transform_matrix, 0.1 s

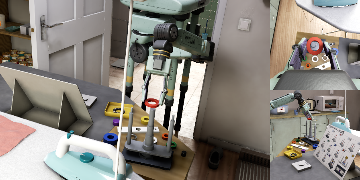R 743 318 250, 50 13 -85, 26 -97 0, 52. Camera 1670 732 760, -80 -42 -43, -50 86 8
matrix: 0.824 0.262 0.502 0.743 0.225 -0.965 0.134 0.318 0.520 0.002 -0.854 0.250; gripper: 0.052

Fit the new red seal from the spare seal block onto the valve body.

matrix: 0.812 0.297 0.502 0.747 0.252 -0.955 0.157 0.326 0.526 -0.001 -0.851 0.242
